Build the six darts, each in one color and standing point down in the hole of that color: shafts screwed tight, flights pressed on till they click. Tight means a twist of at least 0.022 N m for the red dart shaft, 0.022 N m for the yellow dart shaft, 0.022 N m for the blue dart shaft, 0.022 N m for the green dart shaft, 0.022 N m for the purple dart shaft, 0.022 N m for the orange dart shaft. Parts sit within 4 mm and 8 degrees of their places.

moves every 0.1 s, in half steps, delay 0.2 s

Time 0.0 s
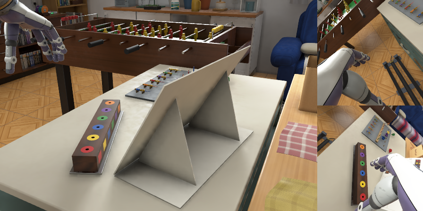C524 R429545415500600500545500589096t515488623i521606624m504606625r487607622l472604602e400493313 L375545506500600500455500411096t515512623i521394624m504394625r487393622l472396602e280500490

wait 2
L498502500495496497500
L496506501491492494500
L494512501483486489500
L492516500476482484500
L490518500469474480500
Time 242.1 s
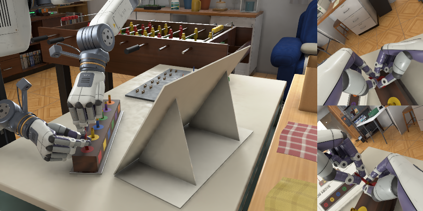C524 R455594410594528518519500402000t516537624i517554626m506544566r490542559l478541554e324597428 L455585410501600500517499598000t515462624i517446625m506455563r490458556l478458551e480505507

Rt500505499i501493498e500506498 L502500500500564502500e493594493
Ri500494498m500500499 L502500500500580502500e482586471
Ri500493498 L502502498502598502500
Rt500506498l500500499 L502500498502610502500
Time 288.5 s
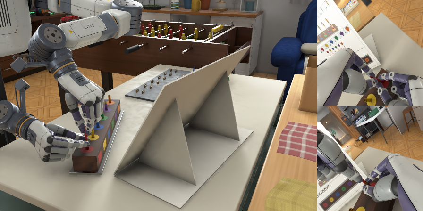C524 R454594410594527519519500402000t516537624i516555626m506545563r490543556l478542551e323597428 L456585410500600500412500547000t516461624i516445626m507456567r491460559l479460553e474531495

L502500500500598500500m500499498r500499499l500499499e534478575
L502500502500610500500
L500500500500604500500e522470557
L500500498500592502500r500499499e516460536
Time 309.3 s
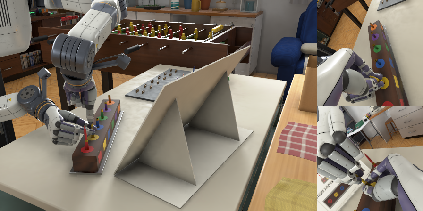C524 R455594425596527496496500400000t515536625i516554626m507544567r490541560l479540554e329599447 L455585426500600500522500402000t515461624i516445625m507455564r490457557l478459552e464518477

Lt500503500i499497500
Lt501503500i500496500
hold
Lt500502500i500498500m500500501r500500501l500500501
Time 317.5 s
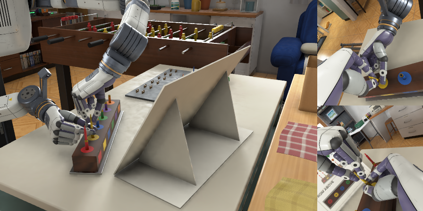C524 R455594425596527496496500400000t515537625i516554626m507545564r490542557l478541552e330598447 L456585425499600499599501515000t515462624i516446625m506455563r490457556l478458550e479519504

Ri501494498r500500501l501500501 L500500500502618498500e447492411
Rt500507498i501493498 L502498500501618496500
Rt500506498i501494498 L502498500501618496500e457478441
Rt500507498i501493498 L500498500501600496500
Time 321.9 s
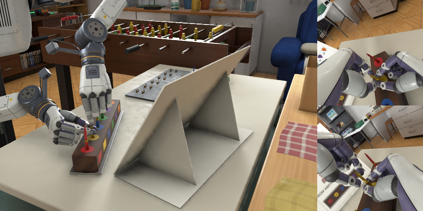C524 R455594425596527496496500400000t515538624i516554626m507544567r490542559l479541554e330598447 L456585426500600501473499596004t515466624i516439625m507456574r490460566l479461560e480495515

Rt500505499i501494498 L498500498500384498500e475526409
Rt500506499 L498502500500382500500
Rt500507498i501493498m500500499r500500499l501500499 L498500500502384500500e463528408
Rt501508498i501493498 L496502501502384500500t501500500e460524414
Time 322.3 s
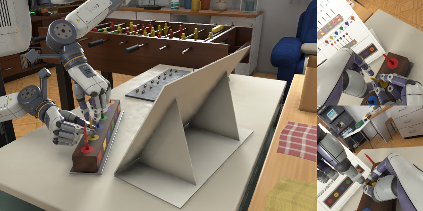C524 R455594425596527496496500400000t515537624i516554626m507544567r490542560l478540554e330598447 L456585425500600499413500549004t515466624i516439625m507456574r490460566l479461560e479502503

Rm500500498r500501498 L496500499502384500500e457522421
Ri501492497l500501499 L496500499502396502500t501500500
Rm500501498l500501499 L496500501504438501500
hold
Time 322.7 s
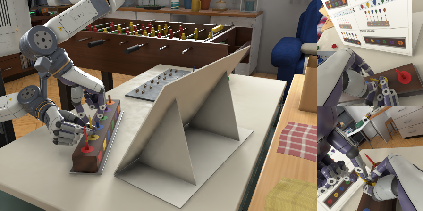C524 R455594425596527496496500400000t515538624i516554626m507544566r490542559l479540553e330598447 L456585425500600498405500469005t515467624i516439625m507456574r490460566l479461560e471508487

hold
Rt500506498i501493498
Rt500507497 L498500498500500500500
Rr500500499
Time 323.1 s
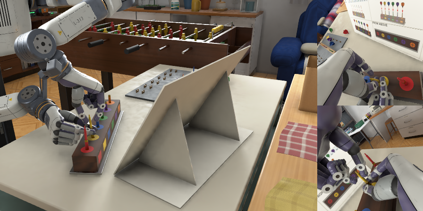C524 R455594425596527496496500400000t516538624i516554626m507545564r490543558l478541553e330598447 L456585426500600500412500453004t515467624i516439625m507456574r490460566l479461560e469511483

hold
R500500502t500507498 L500500500
hold
Rt500506498
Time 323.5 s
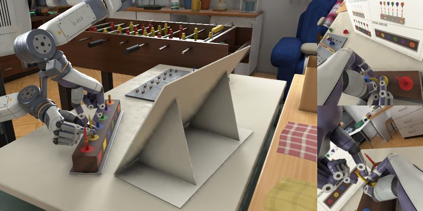C524 R455594425596527496496500400000t515538624i516554626m507545564r490542557l478541553e330598447 L456585425500600500412500453004t515467624i516439625m507456574r490460566l479461560e468511482

Rt500505499i501495498m500499501r500500501
Rt500504499m500499502l500499501
Rr500499502 L498500500
Ri501496499m500500502l501499502
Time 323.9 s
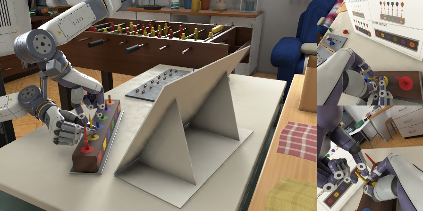C524 R455594425596527496496500400000t515538624i516554626m507544565r490542558l478541553e330598447 L456585425500600500412500453004t515467624i516439625m507456574r490460566l479461560e468511482

hold
L498500500
hold
hold
Lt500495500i501505500
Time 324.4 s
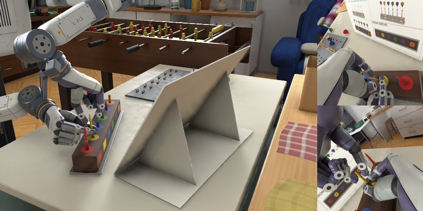C524 R455594425596527496496500400000t515537624i517554626m507544567r490541560l479540554e330598447 L455585425500600500412500453004t515467624i516439625m507456574r490460566l479461560e468511482

hold
hold
Lt500495500i500505500
Lt500497500i500505500
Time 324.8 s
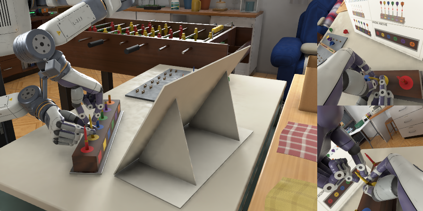C524 R455594425596527496496500400000t515537624i517554626m507544567r490541560l479540554e330598447 L455585425500600500412500453000t515463624i516443626m507456574r490460566l479461560e468511482

Lt500499499i500502499
Lt500495498i501505498m500500499r500500499l500500499
Lt501490496i502509496m500500497r500500497l500500497
Ll501500497
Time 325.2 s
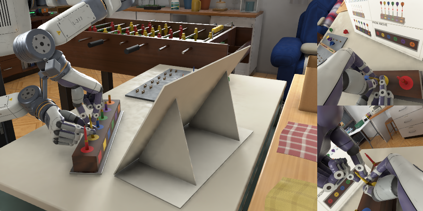C524 R455594425596527496496500400000t515537624i517554626m507544567r490541560l479540554e330598447 L455585426500600500412500453000t515463625i516445626m507456574r490460566l479461560e468511482

Lt501490497i502510496m500500497r500500497
L500500500500514500500m500500497r500500497l501499497
L502500500500556500500m500500497e515472525
L502500500500594500500i501509497m500500497r500500497
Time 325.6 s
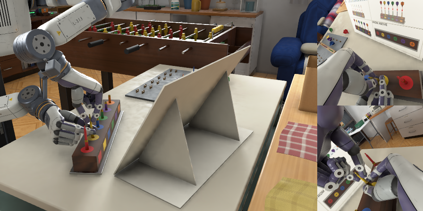C524 R455594425596527496496500400000t515537624i517554626m507544567r490541560l479540554e330598447 L455585425500600500412500453000t515461624i517446625m507456571r490460563l479461557e468511482

L500500502500612500500m500500497r500500497l500500498e533456563
L500500502498614500500
L502500500498618500500m500500497r500499497l500500498e536470586
L502500500500618500500
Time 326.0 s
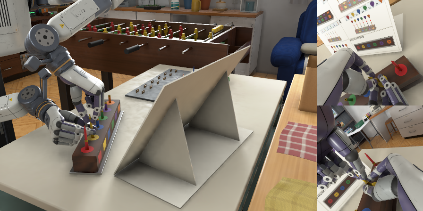C524 R455594425596527496496500400000t515537624i517554626m507544567r490541560l479540554e330598447 L456585425500600500401500516000t515461624i517446625m507456567r490460559l479460554e473505490

L500500500500616500500m500500497l500499499e526480588
L500500500498612502500
L502500500498604502500m500499498r499499499l500499499e504462550
L502502500500598502500
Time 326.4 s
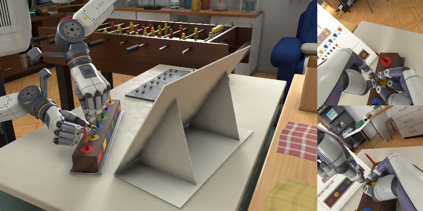C524 R455594425596527496496500400000t515538624i517554626m507544567r490541560l479540554e330598447 L455585425500600501438500578000t515461624i517446625m507456564r491459557l479460552e479499508

L502500498498574502500
R498500498 L501498496498546502500t502490497r500499499l500499499
L502500498498528502500
L504500499500522500500e481468475
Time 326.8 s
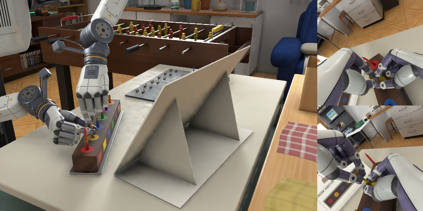C524 R455594425596527496496500400000t515537624i517554626m507544567r490541560l479540554e330598447 L455585425500600500504500600000t515461624i517446625m507455563r490458556l478459551e478489512

L504500499500522498500
L502500498500524500500
Rt501505498i500495498m500500501r500500501 L500500498500524500500
Ri500494498 L500500502498524500500
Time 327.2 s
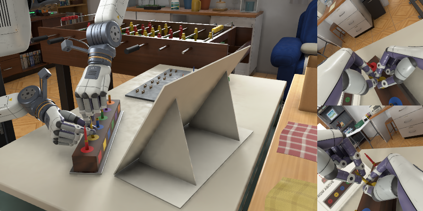C524 R455594425596527496496500400000t515537624i517554626m507544567r490541560l479540554e330599447 L456585425500600500521500598000t516461624i517446626m507455563r490457556l478458551e475482508

Rt501506498i501493498m499500500r500500499 L500500500498524500500
Rm500500498l500501499 L500500500500526500500
Rt501507498i502492497r500501498l500501498 L500500500502542500500
Ri501492497m500500498 L500500500500562500500
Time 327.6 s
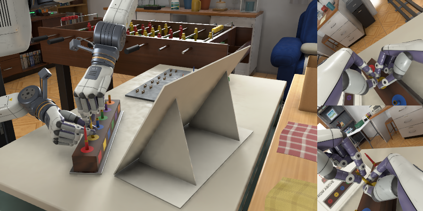C524 R455594425596527496496500400000t516538624i516555626m506544568r490541560l479540555e330599447 L456585425500600500537500593000t516461624i517445626m507455563r490457556l478458551e481496516

Rr500501498 L500500500498574500500
Rm500500499 L500500500500588500500e494558460
L498500498500606500500
L497500496500616500500e473528408
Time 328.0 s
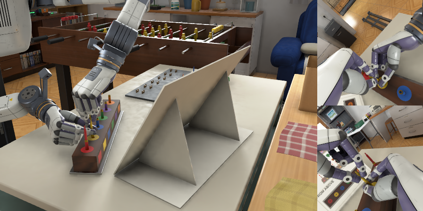C524 R455594425596528496496500400000t516538624i516554626m506544566r490542558l479541553e330599447 L456585425500600500573500568000t516461624i517445626m507455563r490457556l478458551e483511517

Re498500498 L498500498500616500500
L498500498502616500500t500492497i501510496
R498500500 L498502500502616498500e451504400
L498500498502616498500
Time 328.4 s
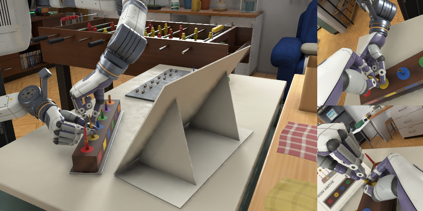C524 R455594425596527496496500400000t516538624i516554626m507544565r490543557l479541553e330598447 L455585425499600499600501494000t516461624i517445626m507455563r490457556l478458550e478518501

L498498500502616498500e448486419
L498500500502618498500
L500498500501614496500e464478452
Re498500498 L498498500501582496500
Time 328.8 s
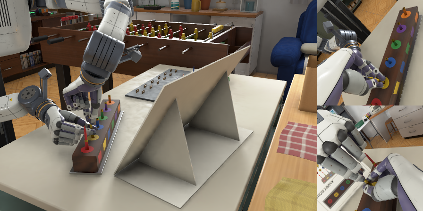C524 R455594425596527496496500400000t516538624i516554626m507544565r490543557l479541553e330598447 L455585425498600499564500423000t516462624i517446625m507455563r490457556l478458550e468518482

L500498500502536498500
hold
hold
Rt499507498 Li501508497
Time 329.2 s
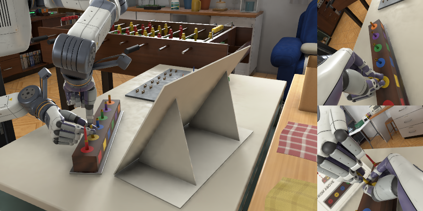C524 R455594425596527496496500400000t516538624i516554626m507544565r490543557l479541553e330598447 L455585425499600500522500403000t516462624i517446625m507455563r490457556l478458550e464515476

Lt500496499i500503499
L498500500500500498500t500501500i500499500
Lt500503500i500497500
Lt500504500i500496500
hold
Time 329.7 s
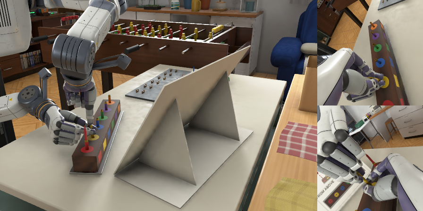C524 R455594425596527496496500400000t516538624i516554626m507544565r490543557l479541553e330598447 L455585425500600500522500403000t516462624i516445625m507455563r490457556l478458550e463515476

Lm500500502r500501502l500501501
Li500498500r500503503l501503503
L500500500500498500500i499498500m500501507r500502506l500501504
L500500498500464500500t499501500m500501504r500501504l501502504
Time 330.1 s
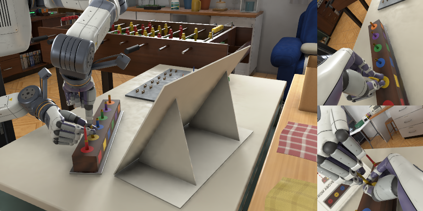C524 R455594425596527496496500400000t516538624i516554626m507544565r490543557l479541553e330598447 L455585425500600500522500403003t516466624i516441625m507455563r490458556l478458551e464515476

L500500498500418500500m499501507r500500503l500501505
L502500500500390500500m499500505r500500502e534518546
L502500502500386500500m500500505r500500502l500500504
Rt500506498i501494498 L502500500500384500500m500500502r500500502l501500502e548504576
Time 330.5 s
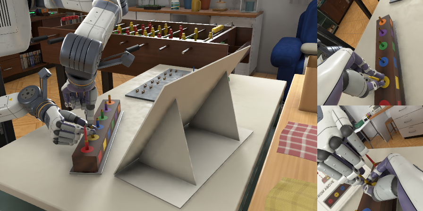C524 R455594425596527496496500400000t516538624i516554626m507544565r490543557l479541553e330598447 L455585425500600500548500412004t515467624i515439625m507456569r490460561l479461556e465517478

Rt500505498r500500501 L500500500498382502500m500500502r500500502
Rt500506498m500500501 L502498500498382500500r500500502e550494604
Ri501493498e498498500 L500498500498384500500r500500502
Ri501494498m500501500 L500498500498384500500e536480603
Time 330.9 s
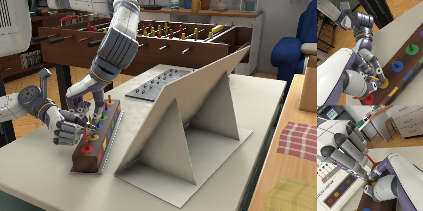C524 R455594425596527496496500400000t515538624i516554626m507544565r490543558l479541553e330599447 L455585425501600500597499475004t515467624i515439625m506456573r490460564l479461559e474519493

Rt500504499i501496499m499500500e500508500 L498500502498386502500e527466592
Rm500500501r500499501l500499501 L500496500498396500500
L498500502498410500500e505430542
Re498498502 L500498500498422500500
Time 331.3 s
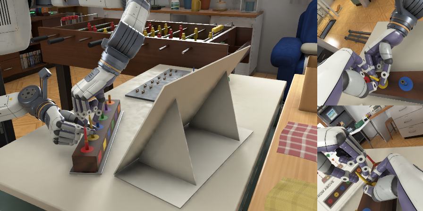C524 R455594425596527496496500400000t515538624i517554626m506545565r490542558l479541553e330598447 L456585425501600501584499555004t515467624i515439625m506456574r490460566l479461559e482514512

Rm500500501r500500501l500500501 L500500500498442500500
L498498500498464500500
L498500500500476500500
L500500500500480500500
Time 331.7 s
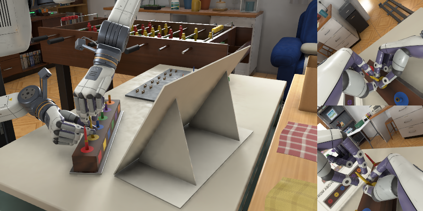C524 R455594425596527496496500400000t515537624i517554626m507544567r490541559l478540554e330598447 L456585425500600500542500591004t515467624i515439625m506456574r490460566l479461559e481499516

L500500500500480500500
L500500500500480498500
L502500498500480498500e464438454
L498500500500480500500e468452464
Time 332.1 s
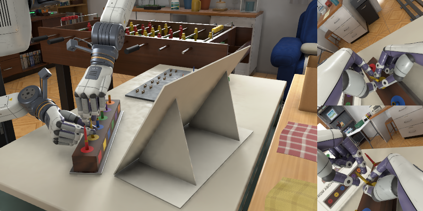C524 R455594425596527496496500400000t515538624i517554626m506544567r490542560l478540554e330598447 L456585425500600500527500596004t515467624i515439625m506456574r490460566l479461559e478489512

L495502503503482504500
L496500503500480502500e528542535
L502500500500478500500e544568554
L506498501500470498500
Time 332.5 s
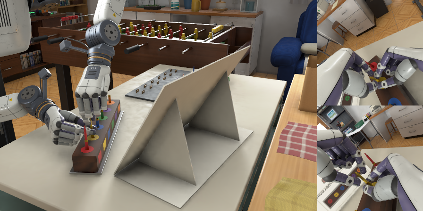C524 R455594425596527496496500400000t515537624i517554626m506544567r490542560l478540554e330599447 L455585425500600500514500599004t515467624i515439625m506456574r490460566l479461559e472479506

L500500500502448500500
L498500500500424500500
L502498500500406498500e506552480
Rm500500501 L502498500500392498500e493534444
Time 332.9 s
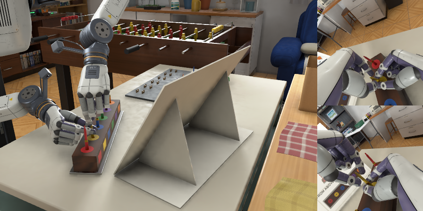C524 R455594425596527496496500400000t515537624i517554626m506544567r490542560l478540554e330598447 L456585425500600501489499599004t515467624i515439625m506456574r490460566l479461559e480493514

L498500498500384500500e481526418
L496502499500384500500
L496502501502384498500e466526407
L496502503502384500500
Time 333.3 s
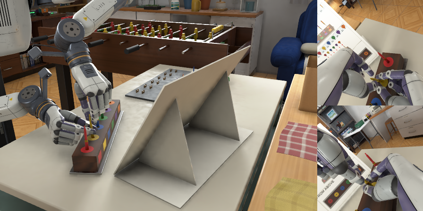C524 R455594425596527496496500400000t515537624i517554626m506544568r490542560l478540554e330598447 L456585425499600500425500567004t515467624i515439625m506456574r490460566l479461559e479502506

Rt500505498i500495498 L496500501502384500500e459520419
Ri500496499 L496502501504384501500e456520423
L496500499504414499500
L496500499502458500500
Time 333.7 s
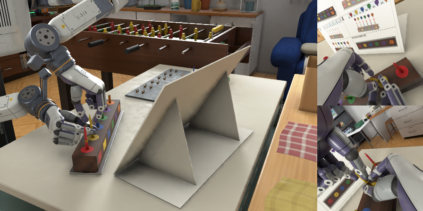C524 R455594425596527496496500400000t515537624i517554626m506544568r490542560l478540554e330598447 L456585426500600498401499490004t515467624i515439625m506456574r490460566l479461559e473508489

Rt501506499i501495498m500500499
Ri501494498
Rt501505499i501496499m500500498r499500499l501500499
Rm500500499r499500500l501500500 L500500500
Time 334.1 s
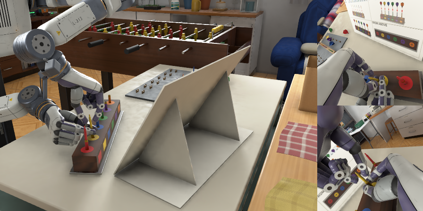C524 R455594425596527496496500400000t515537624i516554626m506544568r490542560l478540554e330599447 L455585425500600499412500453004t515467624i515439625m506456574r490460566l479461559e468511482

R500500500m500499500 L502500502
Ri500495498m500500501
L502500500
hold
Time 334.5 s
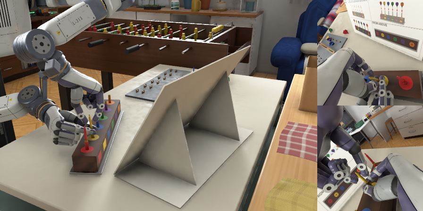C524 R455594425596527496496500400000t516538624i517554626m506544567r490542560l479540554e330599447 L456585426500600500412500453004t515467624i515439625m506456574r490460566l479461559e469511482

hold
hold
R500500500 L498500500
L496500503
